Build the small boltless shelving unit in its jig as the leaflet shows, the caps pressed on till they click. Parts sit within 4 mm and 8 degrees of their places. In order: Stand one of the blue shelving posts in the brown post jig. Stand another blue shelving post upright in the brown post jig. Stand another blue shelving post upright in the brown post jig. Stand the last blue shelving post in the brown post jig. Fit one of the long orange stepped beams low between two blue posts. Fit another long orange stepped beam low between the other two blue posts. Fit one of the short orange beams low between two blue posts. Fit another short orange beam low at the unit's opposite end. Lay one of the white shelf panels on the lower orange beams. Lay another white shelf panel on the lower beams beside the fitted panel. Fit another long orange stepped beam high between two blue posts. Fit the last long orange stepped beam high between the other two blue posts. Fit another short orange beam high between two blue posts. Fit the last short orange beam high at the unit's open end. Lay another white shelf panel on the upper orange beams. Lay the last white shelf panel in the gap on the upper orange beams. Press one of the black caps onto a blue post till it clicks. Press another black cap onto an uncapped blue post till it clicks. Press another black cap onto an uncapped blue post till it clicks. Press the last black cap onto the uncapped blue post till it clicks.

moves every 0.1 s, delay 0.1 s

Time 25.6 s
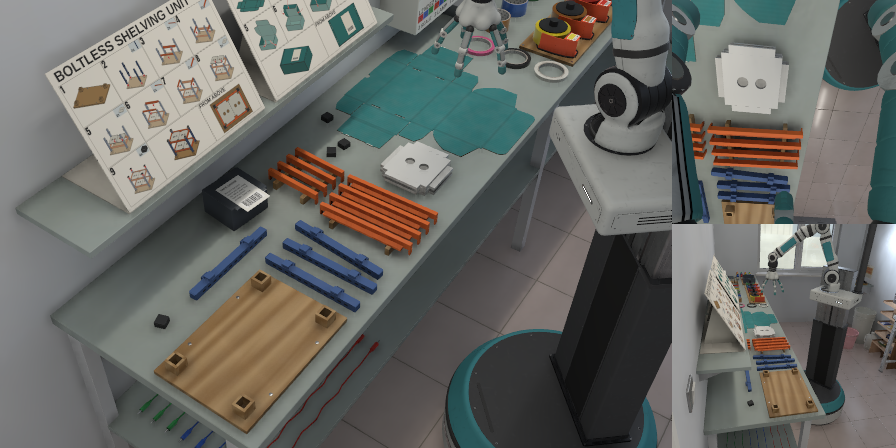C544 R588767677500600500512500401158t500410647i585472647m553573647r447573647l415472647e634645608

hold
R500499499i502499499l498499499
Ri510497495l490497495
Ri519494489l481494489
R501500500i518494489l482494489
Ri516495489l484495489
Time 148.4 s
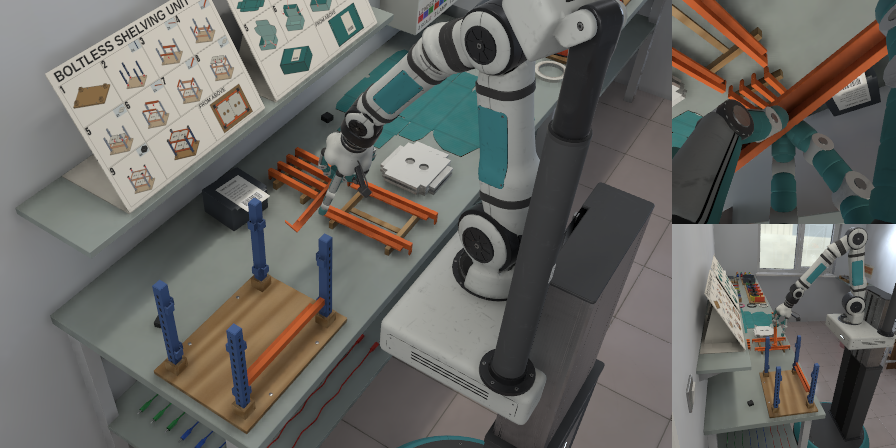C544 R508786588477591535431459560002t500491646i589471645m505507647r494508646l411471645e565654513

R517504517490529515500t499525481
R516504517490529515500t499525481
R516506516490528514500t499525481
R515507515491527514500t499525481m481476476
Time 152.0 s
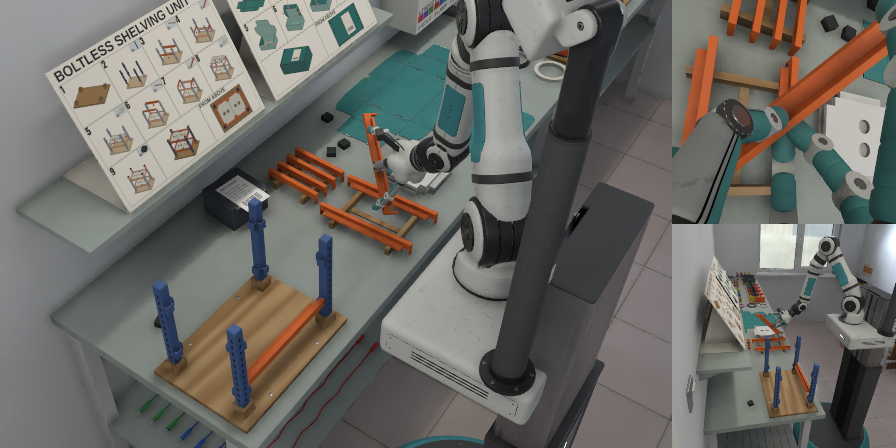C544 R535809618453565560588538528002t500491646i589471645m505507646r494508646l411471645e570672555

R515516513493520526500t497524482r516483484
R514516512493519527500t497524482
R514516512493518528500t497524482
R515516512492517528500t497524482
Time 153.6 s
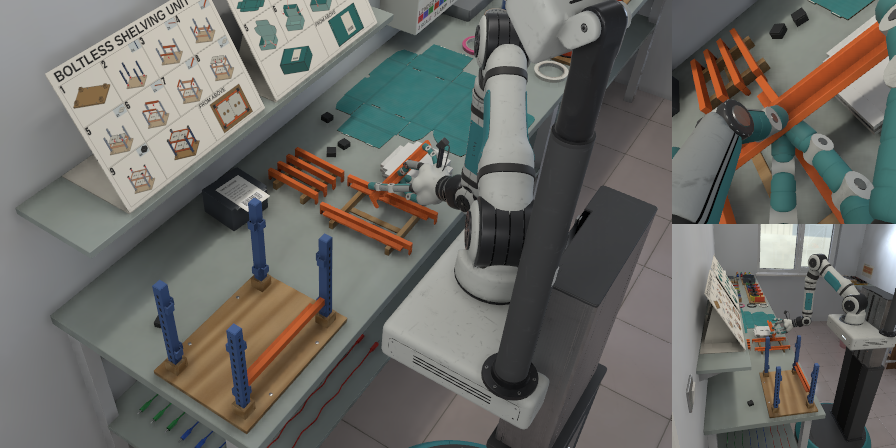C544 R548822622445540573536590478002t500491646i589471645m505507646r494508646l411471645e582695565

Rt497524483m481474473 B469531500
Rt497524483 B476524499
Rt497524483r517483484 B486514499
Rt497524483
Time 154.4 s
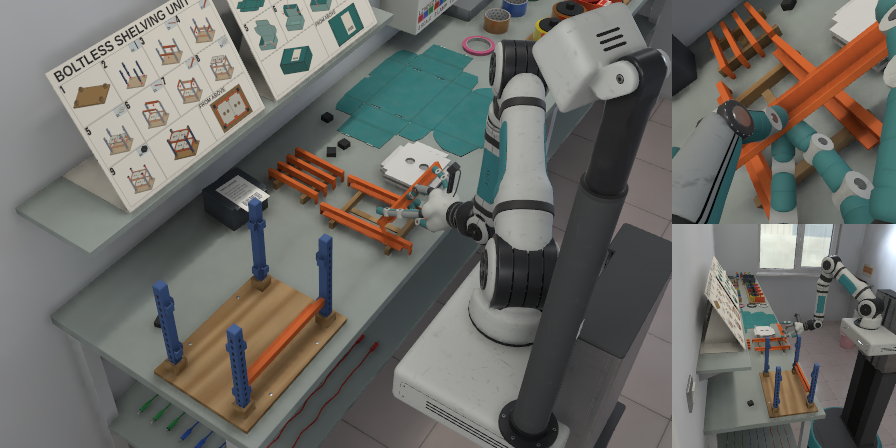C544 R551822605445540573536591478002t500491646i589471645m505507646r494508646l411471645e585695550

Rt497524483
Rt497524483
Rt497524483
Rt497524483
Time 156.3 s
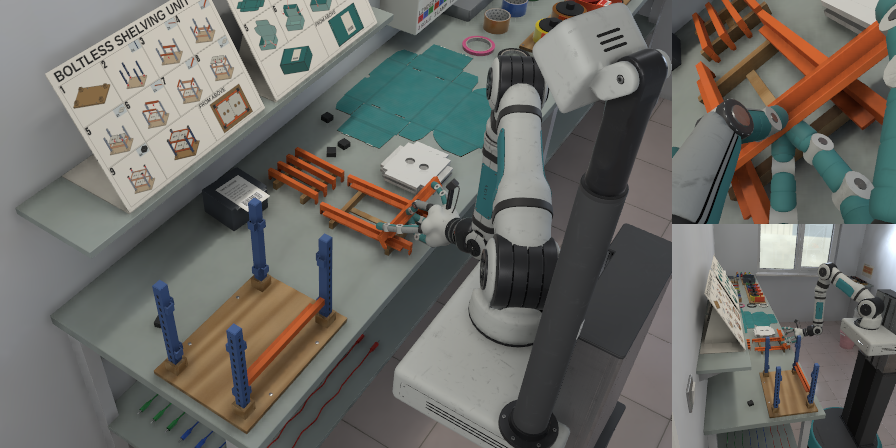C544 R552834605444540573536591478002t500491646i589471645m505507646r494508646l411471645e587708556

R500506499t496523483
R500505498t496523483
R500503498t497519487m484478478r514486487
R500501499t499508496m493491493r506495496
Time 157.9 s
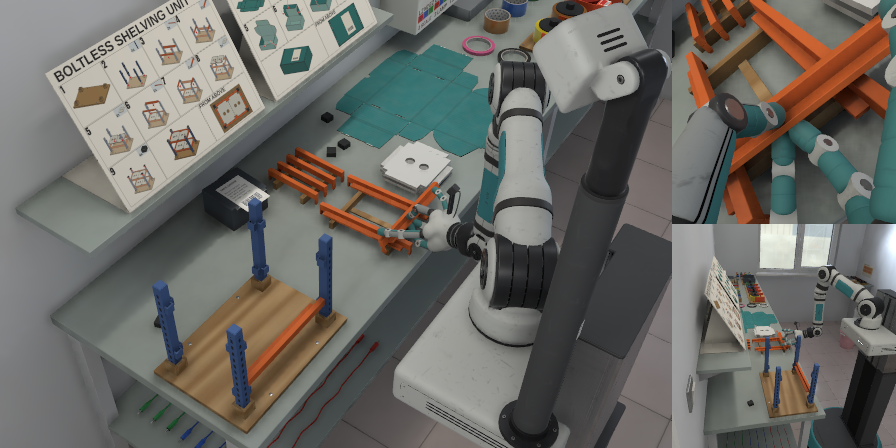C544 R553838604444541572536590477009t500488646i591471644m507510646r492510646l410470644e588711557

R506498495t500494501i513496493m504505500r497505500l487496492
R507496494i513496492l487496492
R508494493i512496491l488496492
R509490493t500499500i510497492l491497493
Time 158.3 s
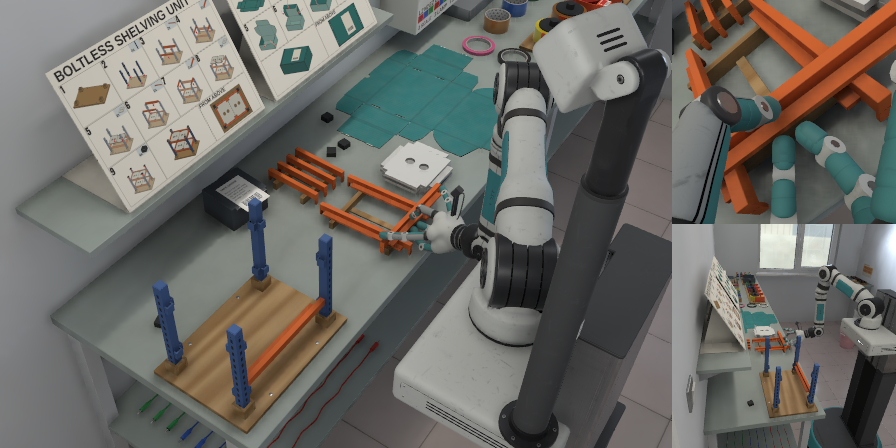C544 R555838602444541572536590476020t500482646i602467638m510514646r489514646l399467638e590710557

R510486493l492498494
R509481493i505498496
R508479493i502499498
R505485495l496499496
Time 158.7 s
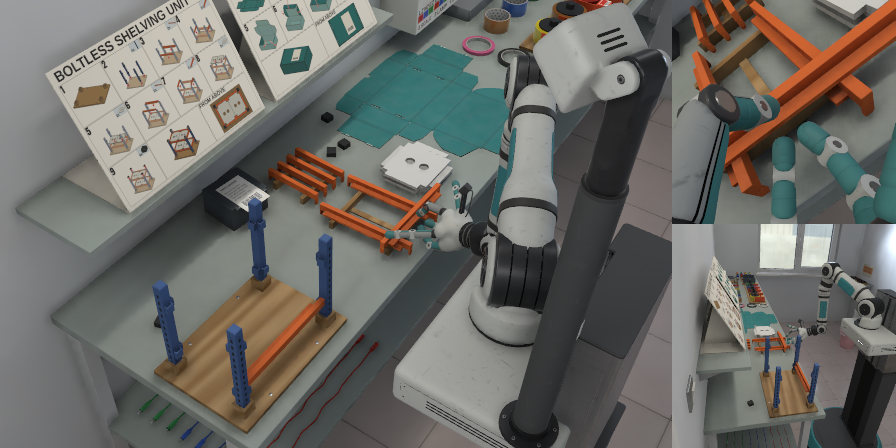C544 R559831600444541572536590477022t500481646i612464630m511515646r489515646l390465632e595703553

R502494497l497499497
hold
hold
R499499501503496492500t500497500m502503500r498503500
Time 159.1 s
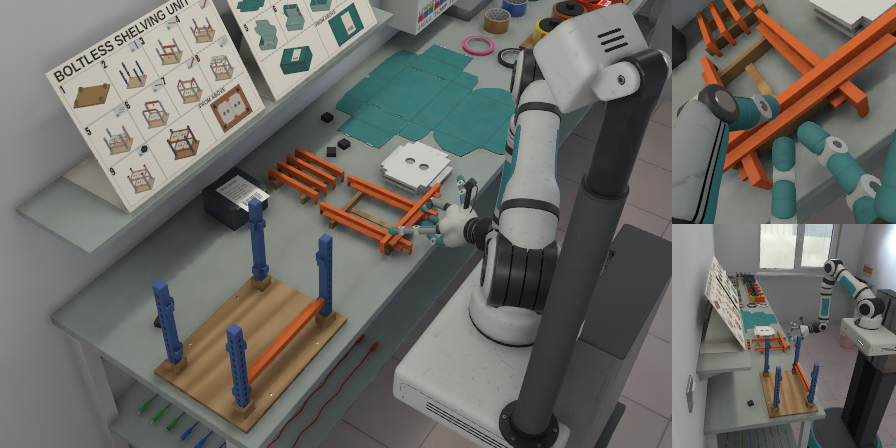C544 R560829599444541572536590477022t500481646i613463629m511515646r489515646l389464631e595701552

R498499502506491482500t500495500m503504500r497504500
R497498503507487476500t500496500
R496498503507485473500
R496498503508484472500
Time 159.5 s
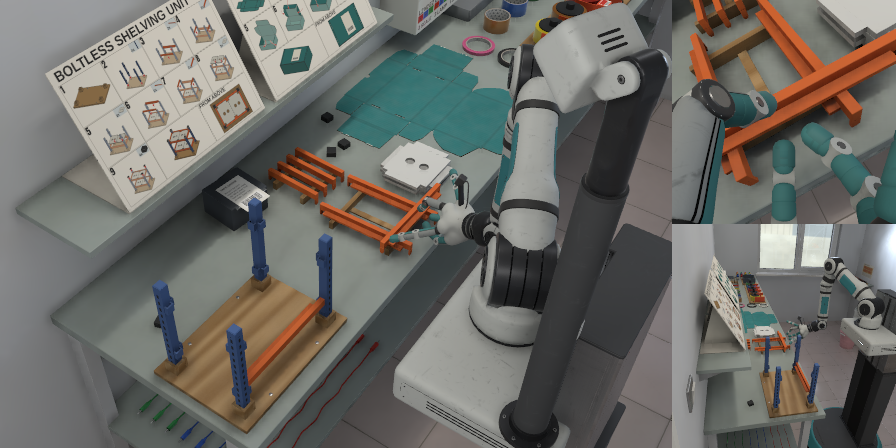C544 R559829600446550568561578491030t500477646i613463629m513518646r486519646l389464631e591695549

R497498503507483473500
R497498504507481473500
R497498504506480474500
R497499504506480475500
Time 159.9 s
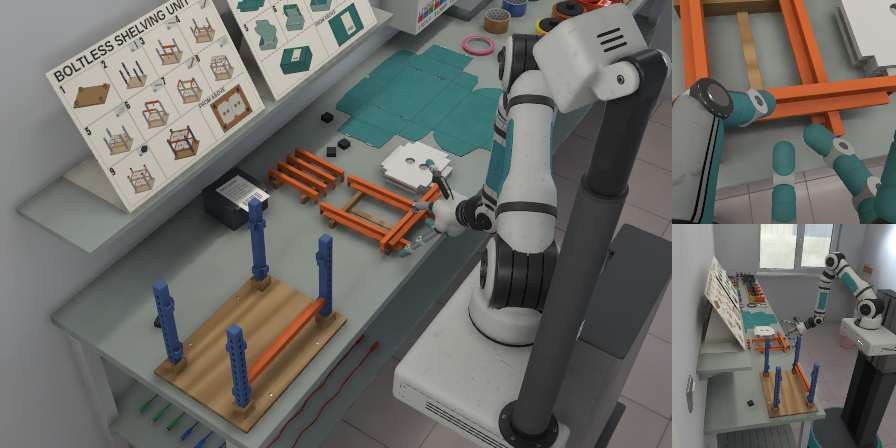C544 R558829602452563561586547519031t500477646i613463629m514519646r486519646l389464631e586688545

R497498504505479475500
R497498504505477476500
R496498504504476477500
R497498504503476478500
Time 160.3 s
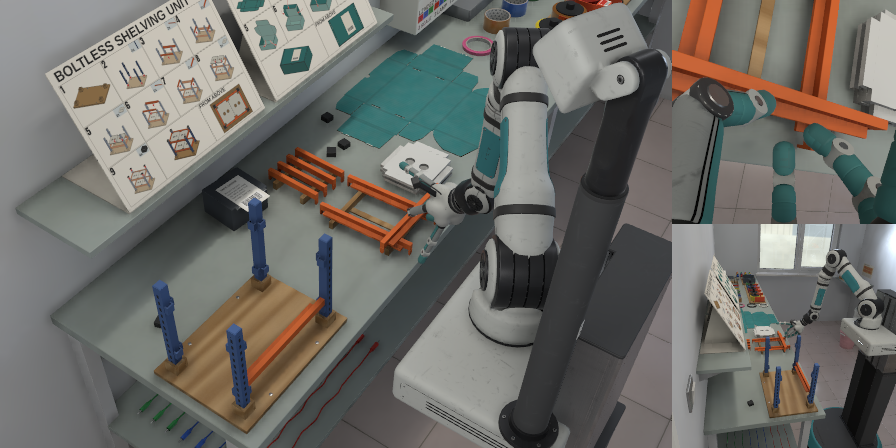C544 R557829603459575551586513550031t500477646i613463629m514519646r486519646l389464631e581684542

R497498504503476478500
R497498504502475479500
R496499504501474480500
R497499504501475482500
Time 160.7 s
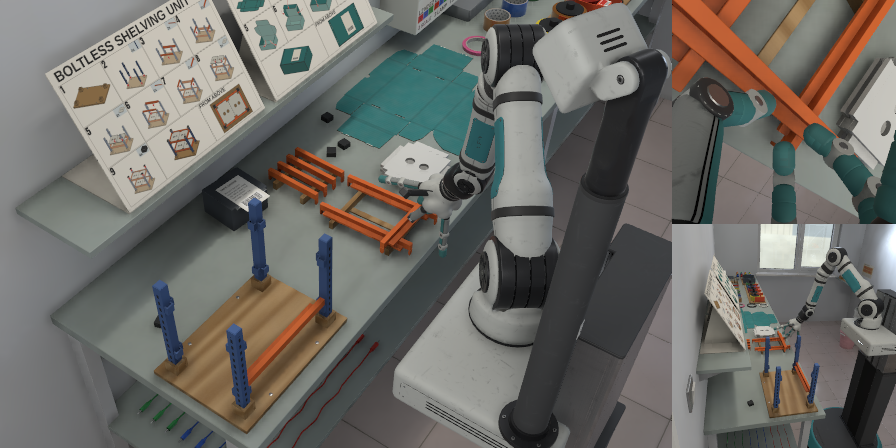C544 R555829605467585541561486578031t500477646i613463629m514519646r486519646l389464631e577682540

R497499503501477485500
R498498503500479487500
R498499502499481489500
R498499502499483490500
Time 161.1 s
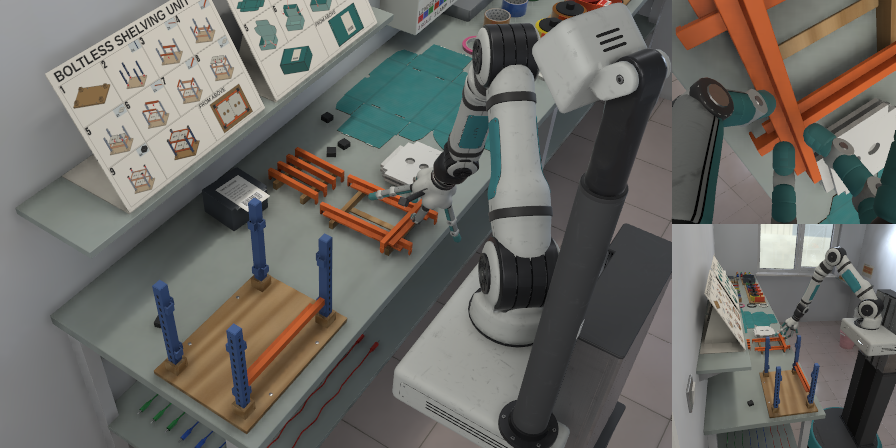C544 R554829607474591533531476592031t500477646i613463629m514519646r486519646l389464631e575681540

R499499502499483490500
R498500501499482491500
R498500501498481491500
R497500502498478490500
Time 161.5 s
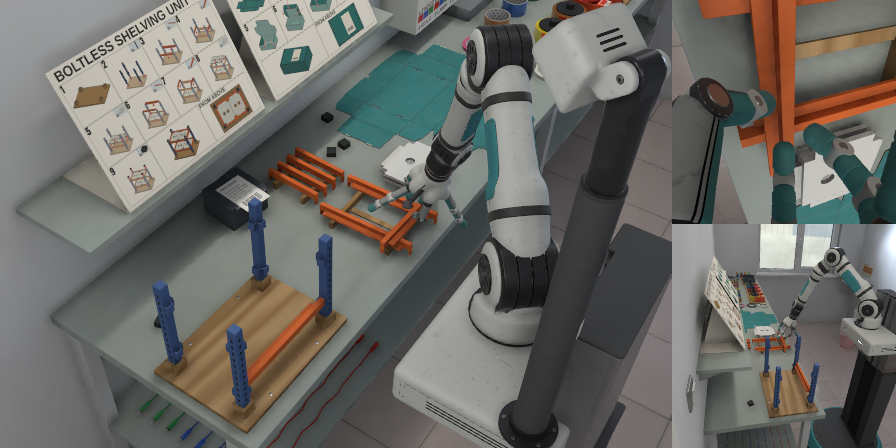C544 R553829608480595525499475597031t500477646i613463629m514519646r486519646l389464631e572683541

R497500503497474489500
R497500504496471488500
R497500504495470488500
R497501504494469489500
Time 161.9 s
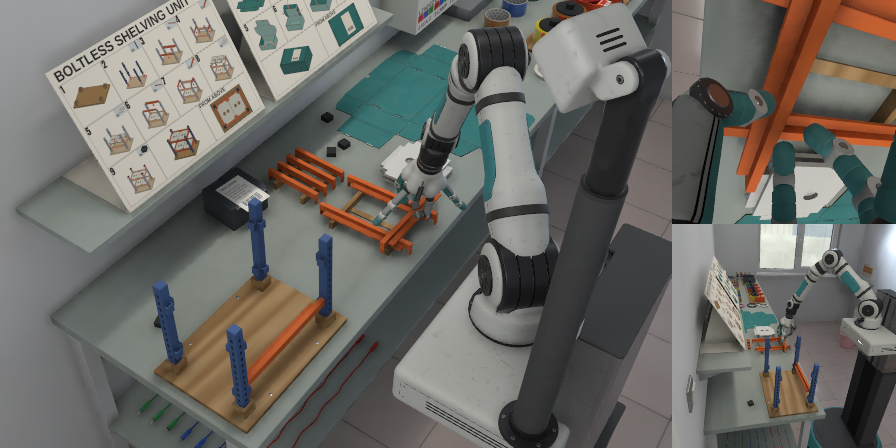C544 R552830609489598514458483589031t500477646i613463629m514519646r486519646l389464631e568686543

R497501504494469491500
R498501503494473493500
R499500502495479494500
R499500500497487496500
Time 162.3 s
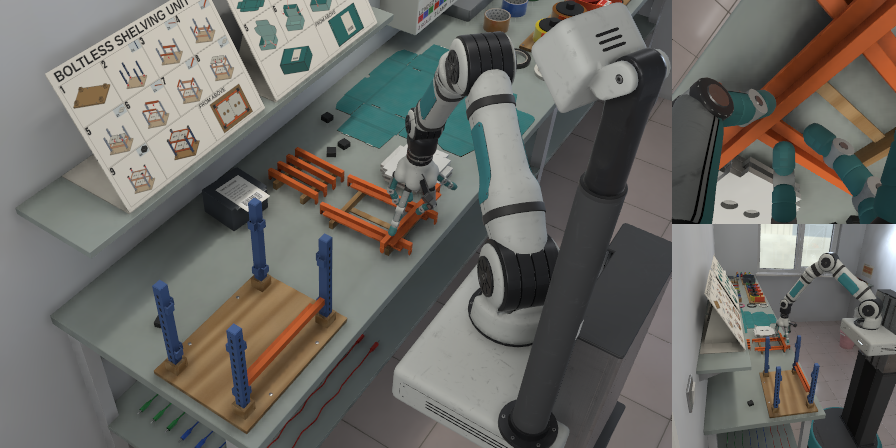C544 R551831611498600502424497565031t500477646i613463629m514519646r486519646l389464631e565690546

R499499499499495499500
R500499499
hold
hold
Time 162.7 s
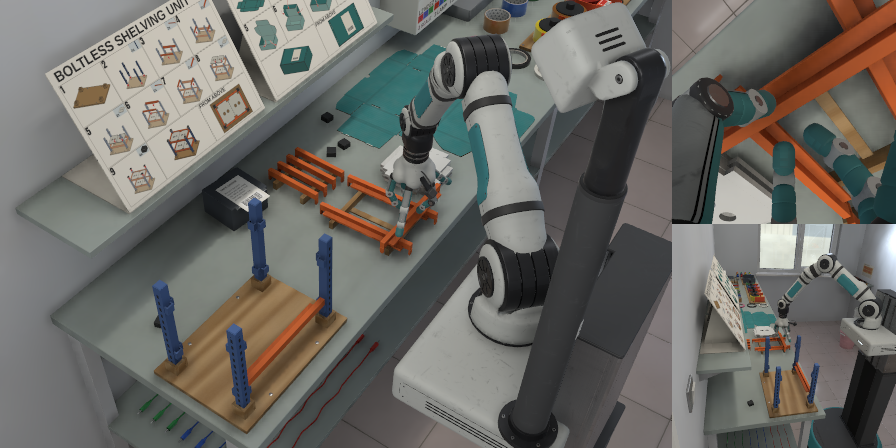C544 R551831611500600500419500559031t500477646i613463629m514519646r486519646l389464631e565691546

R501503499
R501509499
R501511499
R500509499
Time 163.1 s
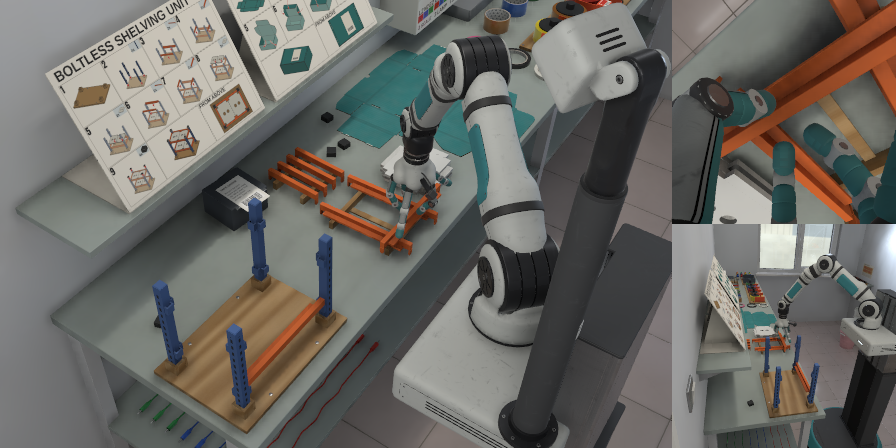C544 R551834611500600500419500559031t500477646i613463629m514519646r486519646l389464631e565693547

R500506499
R500504499
hold
hold
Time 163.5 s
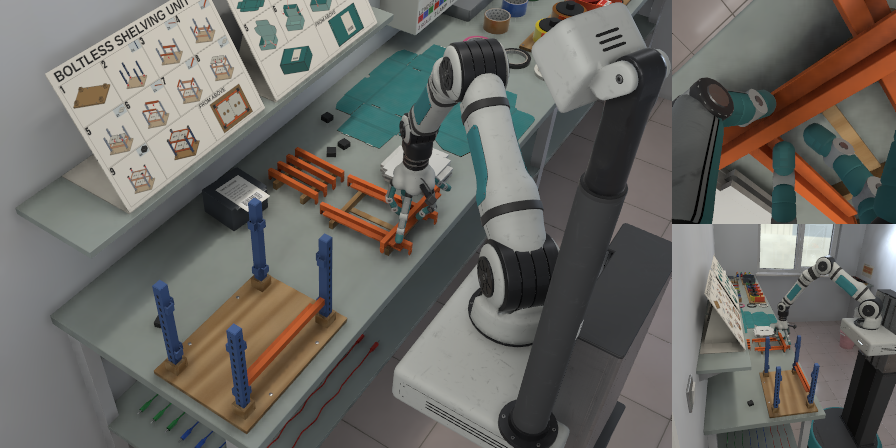C544 R551836611500600500419500559031t500477646i613463629m514519646r486519646l389464631e564694548

Rt500501500m500499500
Rt500504500m498497500r502497500
Rt500505500m497496500
Rt500505500m497496500r503497500
Rt500499500m497496500r503496500
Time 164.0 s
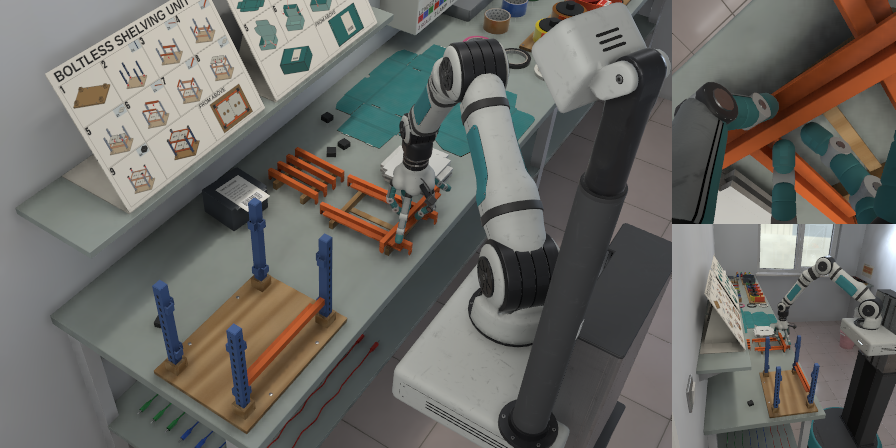C544 R551836611500600500419500559025t500480647i613463629m512516647r487517646l389464631e564694548

Rm497496500
Rm497496500r503496500
Rm497496500r503496500
Rm496495500r503496500
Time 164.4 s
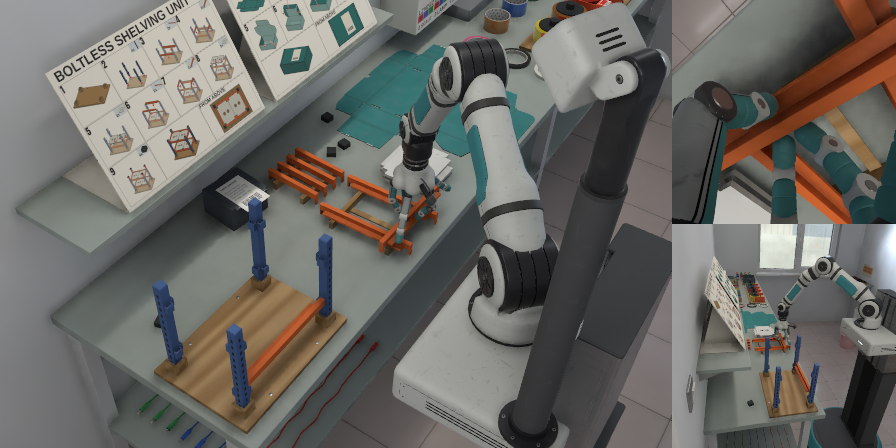C544 R551836611500600500419500559019t500479647i613463629m509512647r491513647l389464631e564694548

Rm496495500r503496500
Rr503496500
Rm500499499r503495500
Rr504495499
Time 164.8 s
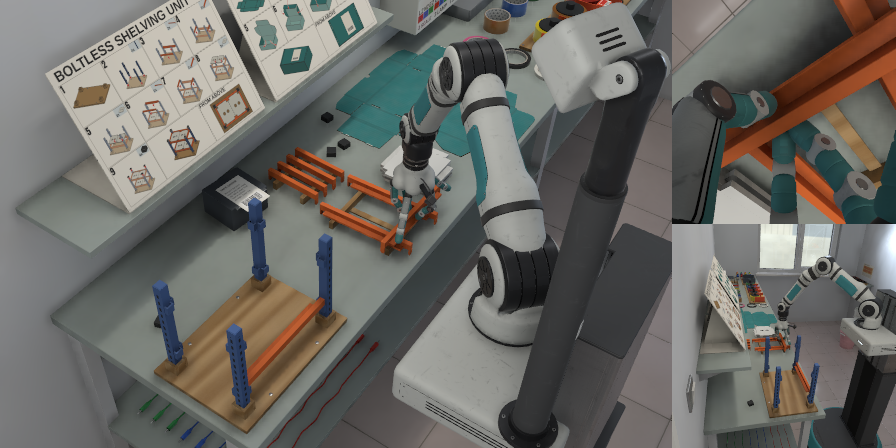C544 R551836611500600500419500559015t500478647i613463629m507509648r493510648l389464631e564694548

Rt500504498m496495497r503497497l499499499
Rt500516492i496501503m490487491r508489491l501500501
Rt500524485i494502505m484480484r513482484l504501503
Rt500525483i494502505m483479481r516481482l507502506
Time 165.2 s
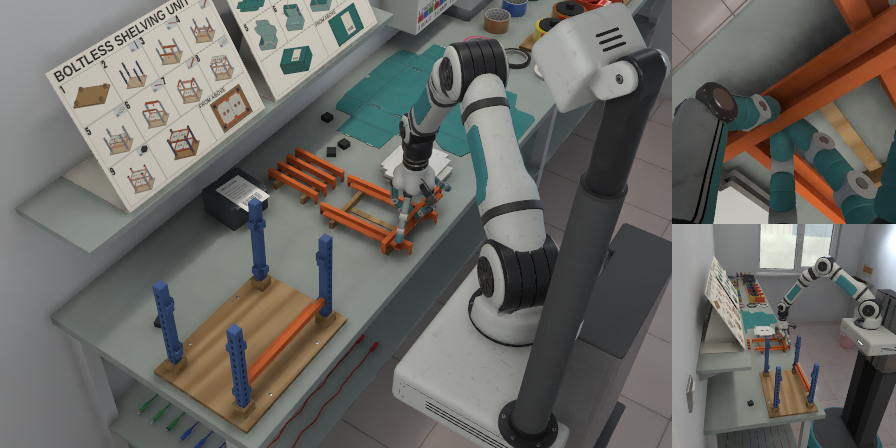C544 R551836611500600500419500559006t500483645i609464632m506505646r494505646l390464632e564694548

Ri494502505
Ri494502505l506502505
Ri494502504l506502505
Ri494502504
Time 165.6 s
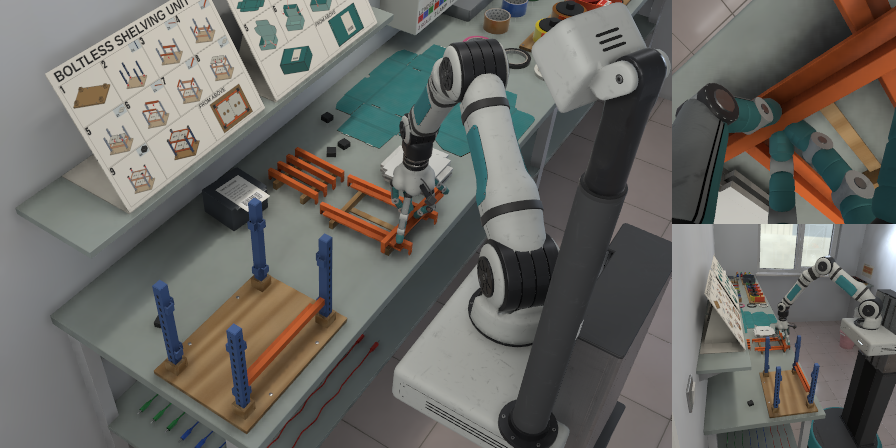C544 R551836611500600500419500559005t500483644i603466637m505505646r494505645l397466638e564694548

R501497499i494502504
R501495499i494502504
R500492498i493502504
R500489498i493502504m484480481
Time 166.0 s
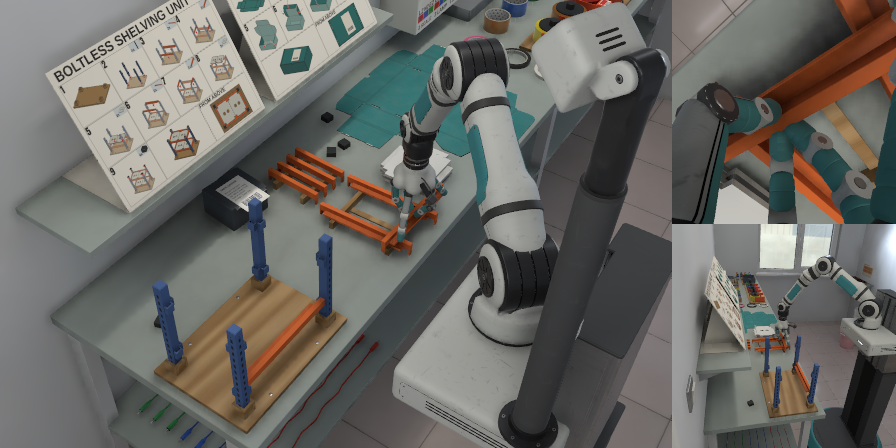C544 R551835611500600500419500559005t500483644i596469642m505505646r494505645l401468641e565693548

R500485499
R500483499t500523485i496502502r516482482
R500488499
R501495498499500500500
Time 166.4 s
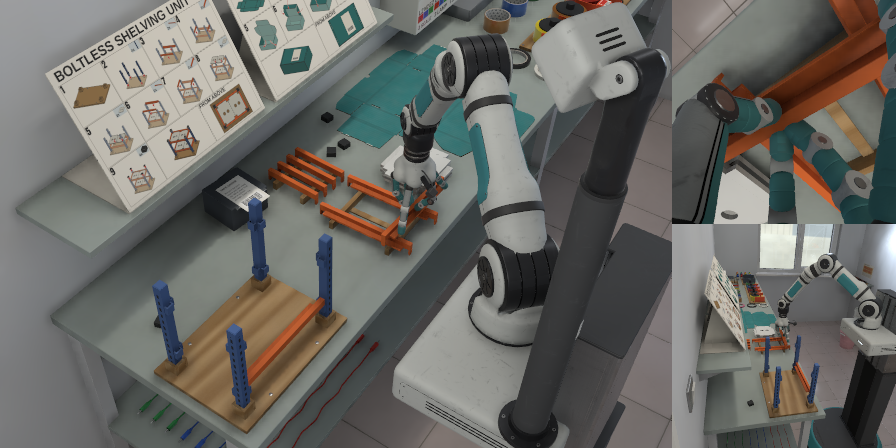C544 R551829611500600500419500559005t500483644i590471645m505505646r494505645l401468641e565690545

hold
hold
R486489491501499500500
R472478482502498500500
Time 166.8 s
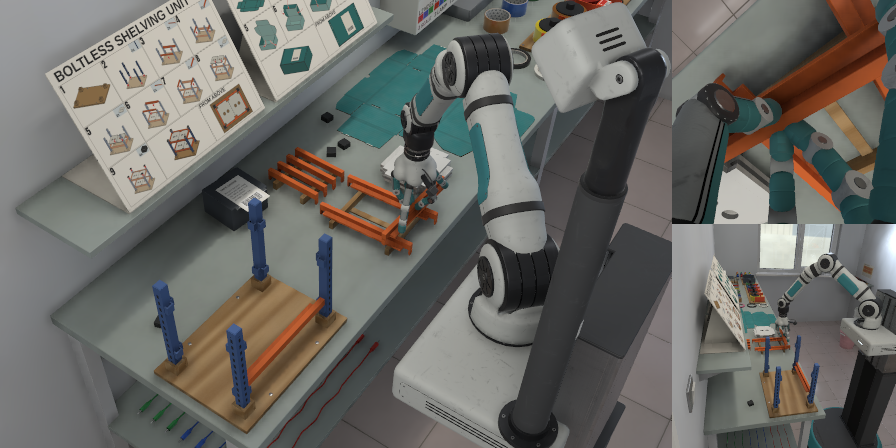C544 R551829611500600499419500559005t500483644i589471645m505505646r494505645l401468641e565690545

R461470475502497500500
R456467471502496500500
R454466470502496500500
R454465470502496500500
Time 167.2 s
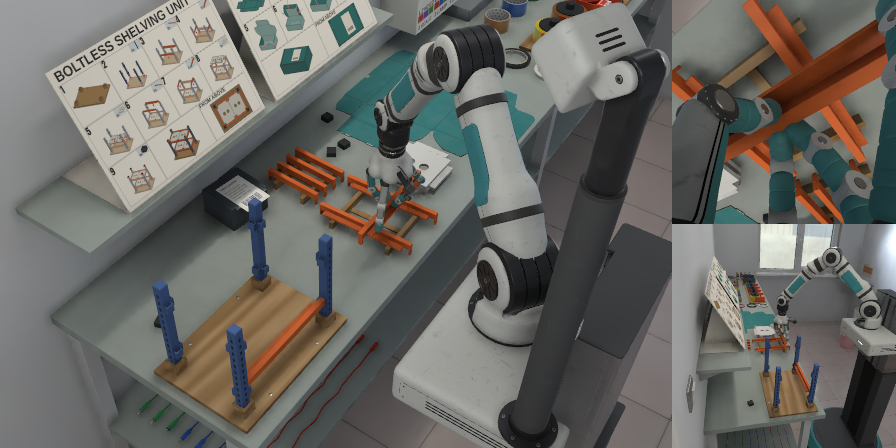C544 R531815599500600503416498554005t500483644i589471645m505505646r494505645l401468641e557678532

R454465471502496500500
R453465471502496500500
R454466471501496500500
R454466471501496500500
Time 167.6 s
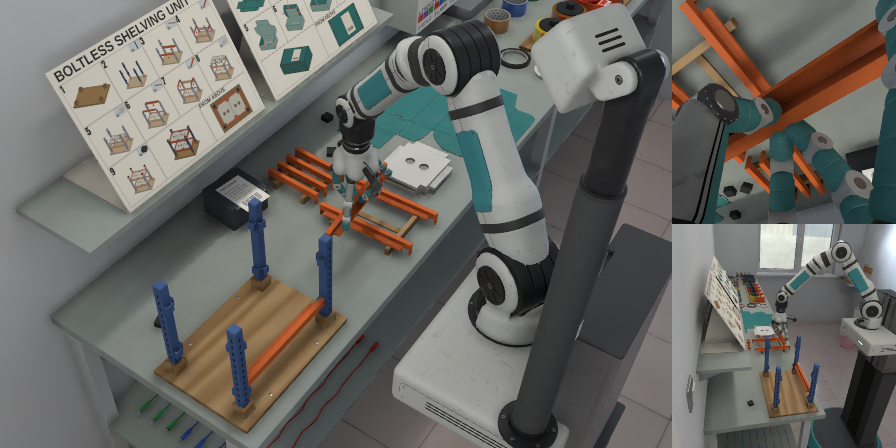C544 R511800586501600507413497549005t500483644i589471645m505505646r494505645l401468641e552669518

R454466472501496500500
R453466472502496500500
R453466472502496500500
R453467472502496500500
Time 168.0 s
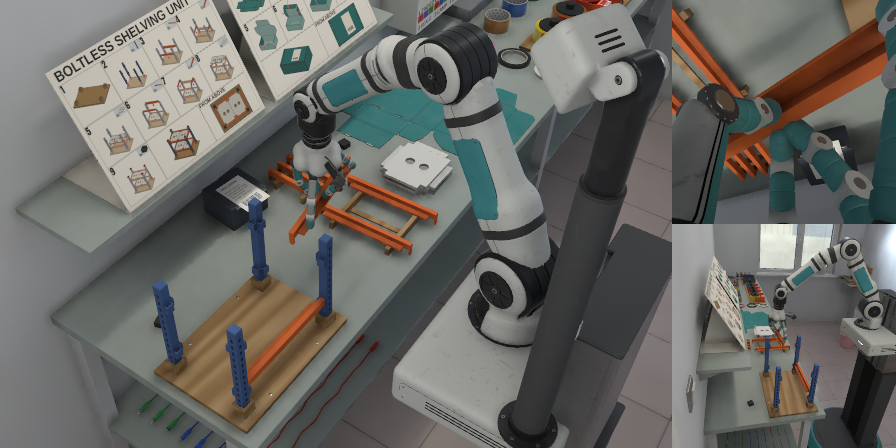C544 R491786574501600510410497544005t500483644i589471645m505505646r494505645l401468641e548665508

R453469473501496500500
R453472474501496500500
R452479476501497500500
R453486479501497500500t500522485m484479480r516482481
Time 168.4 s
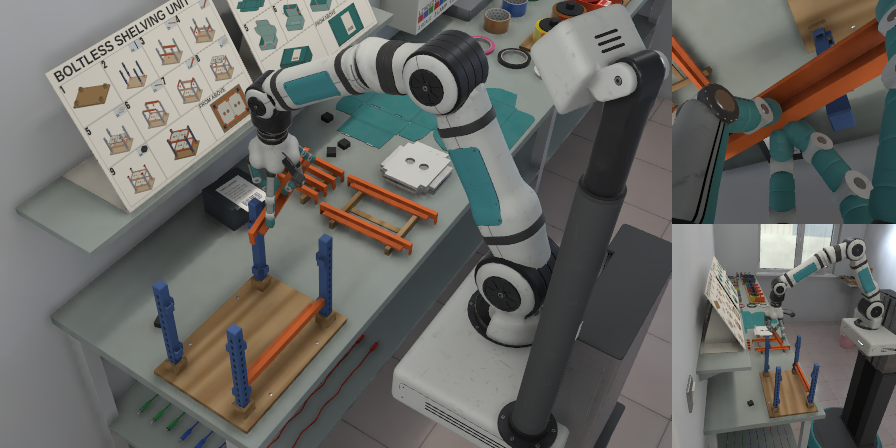C544 R470775563501599512408496539005t500483644i589471645m505505646r494505645l401468641e542665502

R456495482501497500500
R460503485501498501500
R465510487501498501500
R469515488501498502500
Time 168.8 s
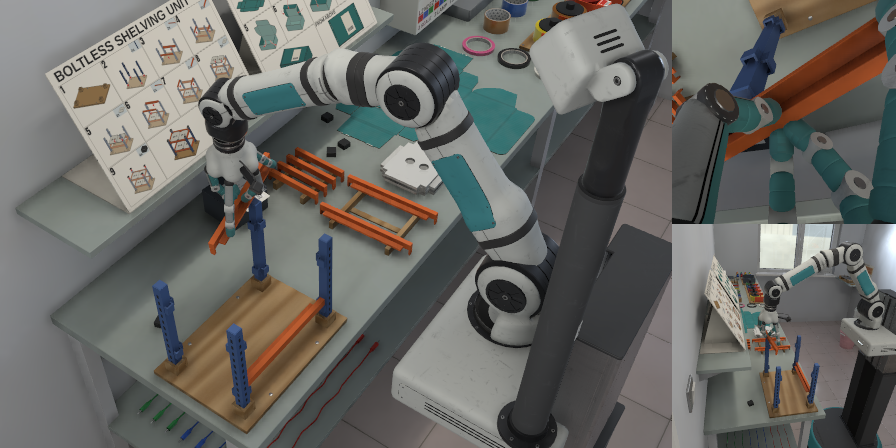C544 R452776556501599514407496536005t500483644i589471645m505505646r494505645l401468641e532671501

R473521488500499502500
R475527489499500503500
R477533487498502503500
R480537486497504503500
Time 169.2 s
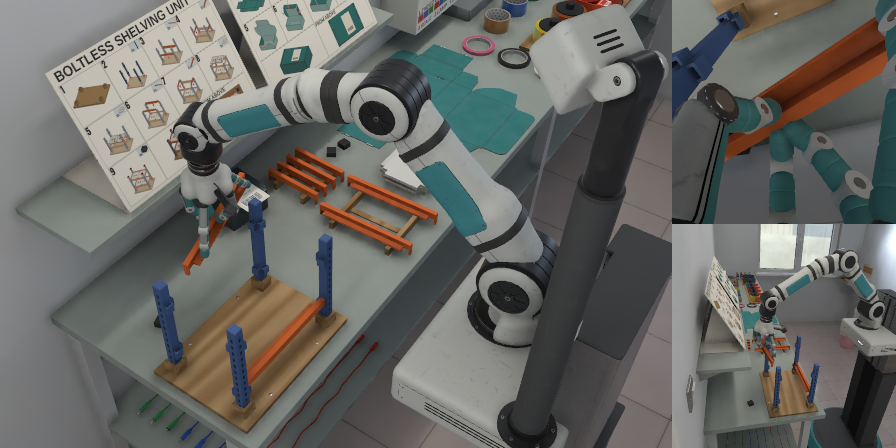C544 R440787550498599513407493536005t500483644i589471645m505505646r494505645l401468641e523679502

R483539485496505503500
R486538487496507502500
R490534488496508501500
R495531489496508501500
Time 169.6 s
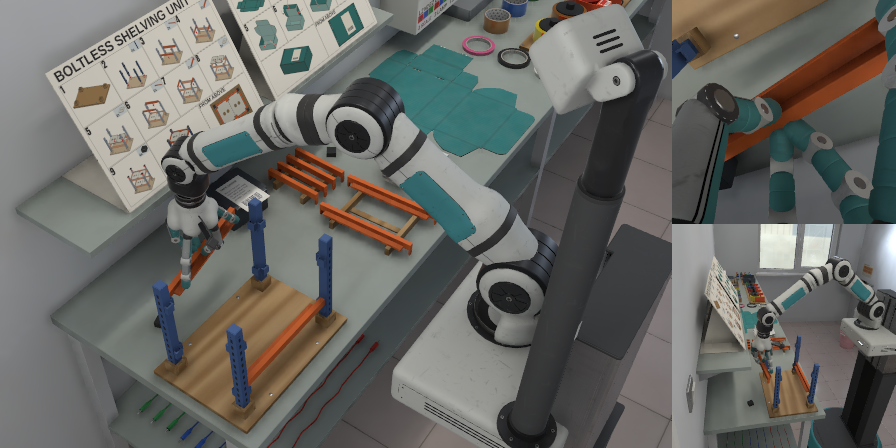C544 R433804544497600507411494545005t500483644i589471645m505505646r494505645l401468641e515688504

R500527490496508501500
R504524491496507500500
R509520492497505500500
R511516493498504500500
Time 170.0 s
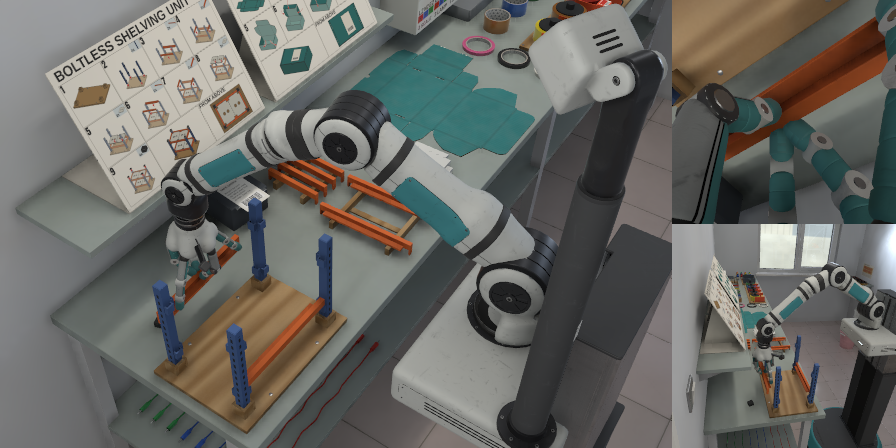C544 R433815540497600502416497554005t500483644i589471645m505505646r494505645l401468641e511693505

R511512493
R509508494
R506503497
hold
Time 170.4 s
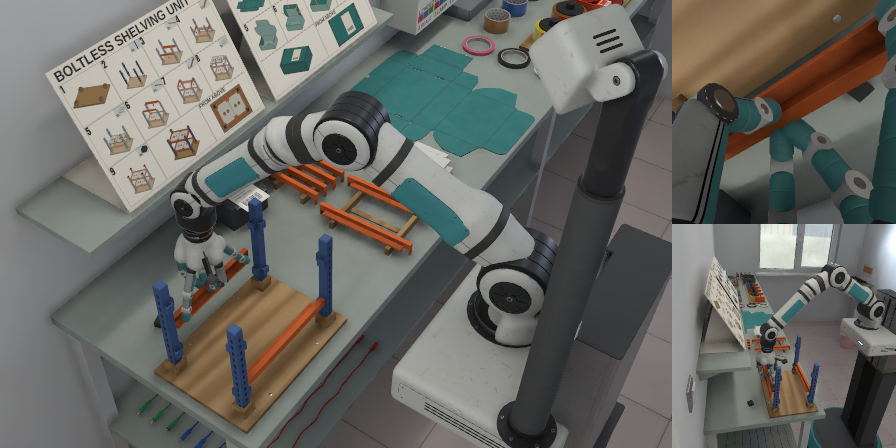C544 R437820537498600502417497556005t500483644i589471645m505505646r494505645l401468641e512693505

Rt500522486m484478480r516482482
hold
hold
hold
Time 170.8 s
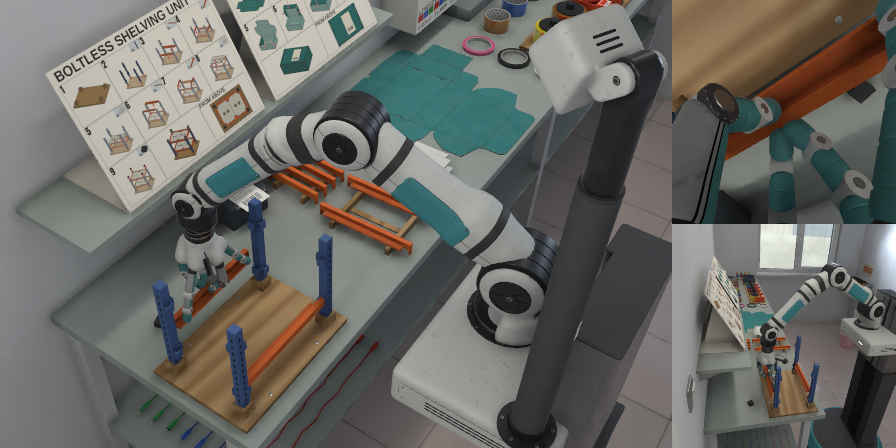C544 R437820538498600502417497556005t500483645i589471645m505504646r494504645l401468641e512693505

R502499501
hold
hold
R502498500
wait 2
R502498500499500500500
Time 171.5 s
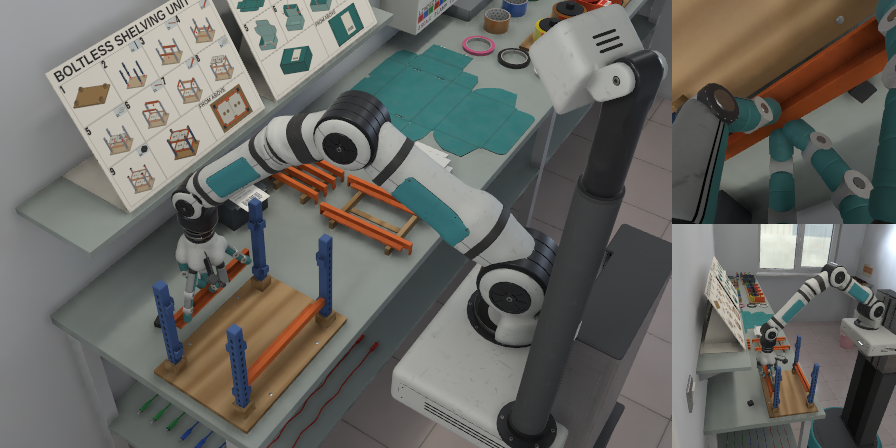C544 R437820538498600502417497556005t500483645i589471645m505504646r494504645l401468641e512693505

R504498499498500499500
R506498498498499499500
R506498497499497499500
R505498497500497500500
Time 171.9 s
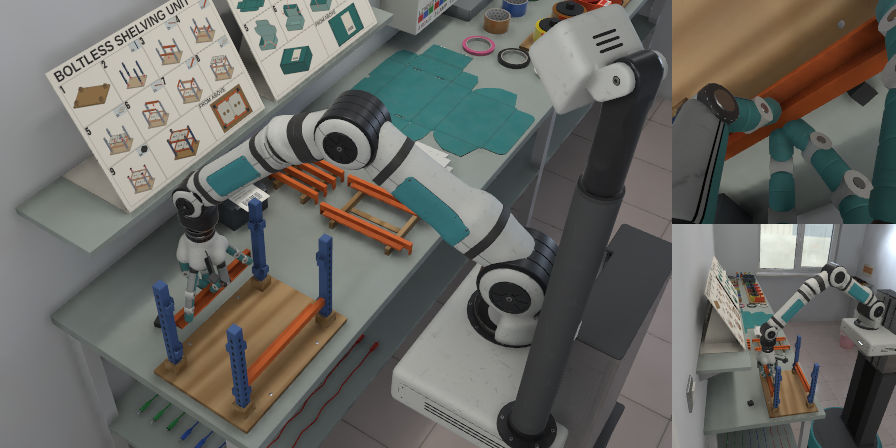C544 R438819537499600499417499555005t500483645i589471645m505504646r494504645l401468641e512692505

R504499496500497500500
R504499496
R505499496500501500500
R506498497500503500500
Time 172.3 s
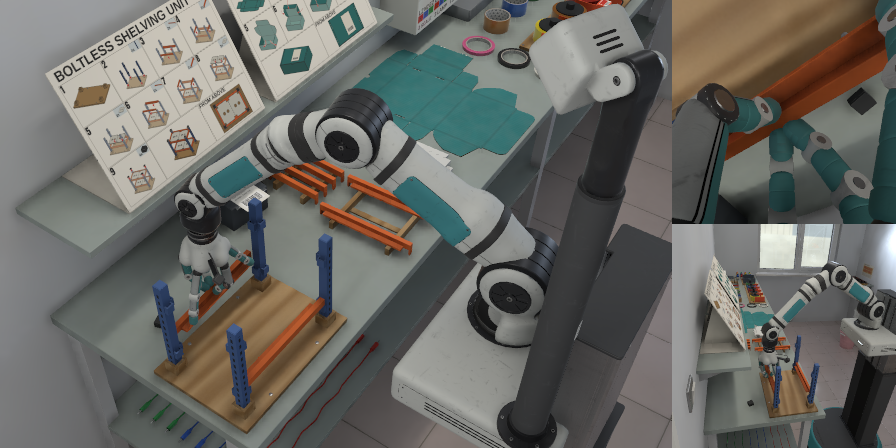C544 R440819535499600499415499552005t500483645i589471645m505504646r494504645l401468641e513691504

R506498497500503500500
R505499498500503500500
R504500499500503500500
R503502500t499522486m485478479
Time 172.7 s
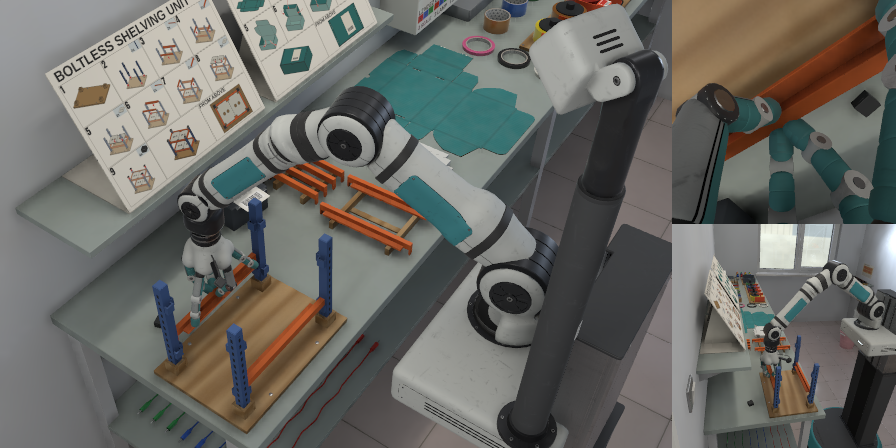C544 R441820534499600500417499556005t500483645i589471645m505504646r494504645l401468641e513690504

R502503500
R502504500
R502504500
R502505500
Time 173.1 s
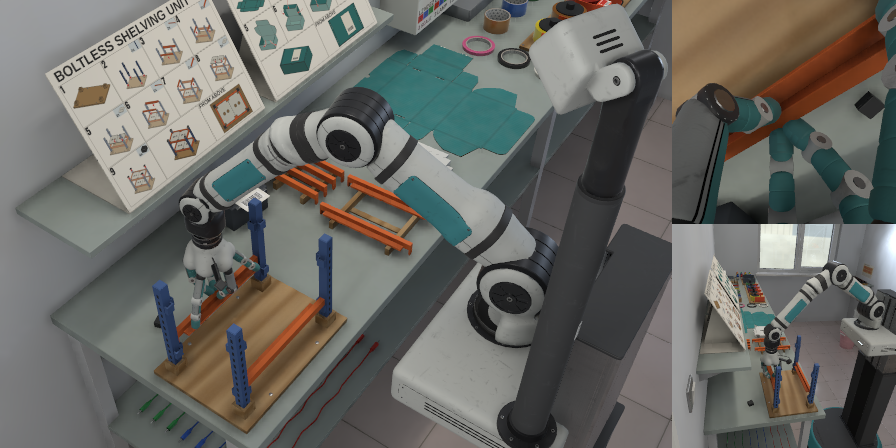C544 R442821534499600500418500557005t500482645i589471645m505504646r494504645l401468641e513691504

R501505500
R501505500
R501504500
R501504500
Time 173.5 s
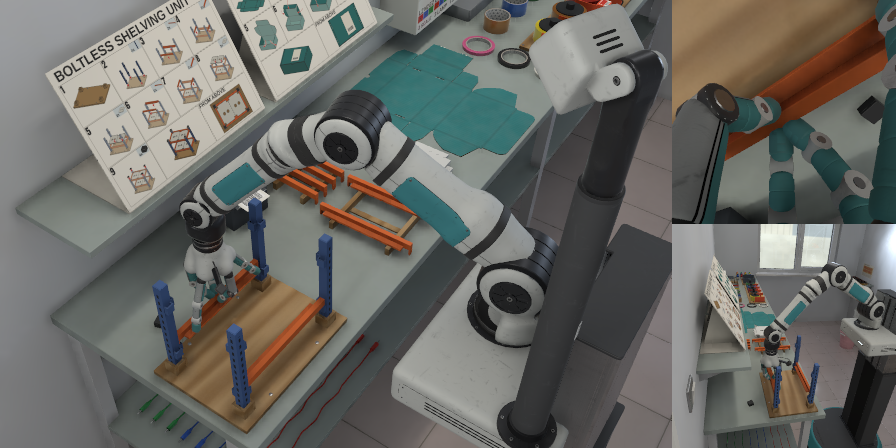C544 R442824534499600500418500557005t500482645i589471645m505504646r494504645l401468641e512693504

R502504500
R502502500
hold
hold
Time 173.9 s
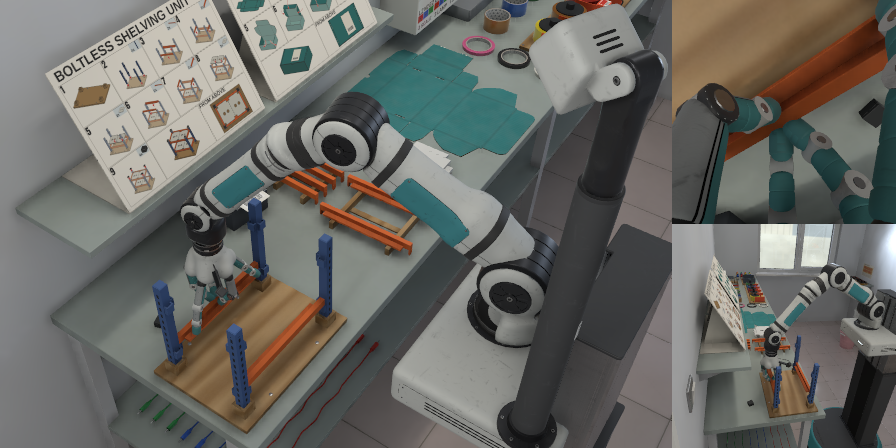C544 R442826534499600500418499557005t500482645i589471645m505504646r494504645l401468641e511693504

hold
R502501501t500514492m490486488r510489490
Rt500502499m498497499r502498499l499500500
Rt500499500m500501500r500501500
Rm500501500r500501500
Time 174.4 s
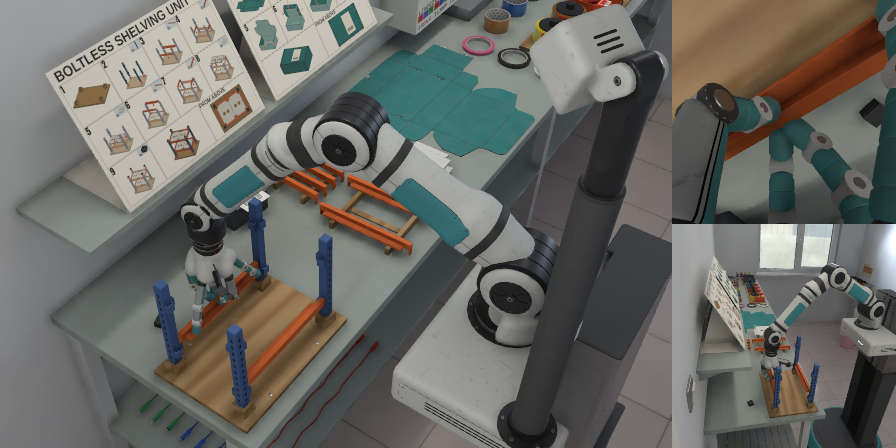C544 R442825534499600500418499557007t500481645i589471645m506505646r494505645l401468641e511693505

Rt500500499m500500499r500501499
Rt500499500m500500499l501500501
Rt500497500m501502499r499502499
Rt500497500l501500501
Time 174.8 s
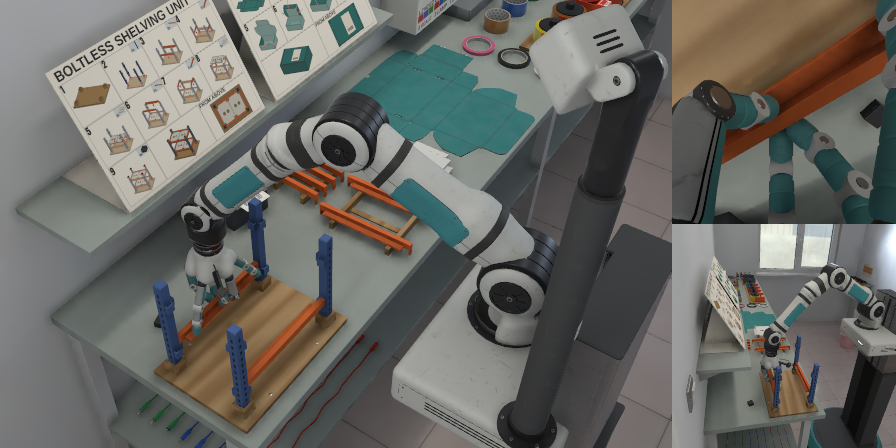C544 R442826534499600500418500557010t500480645i589471645m507506646r492507645l401468640e511694505

R501499500t500497500
hold
R501498500t500499500
R501496500t500501500
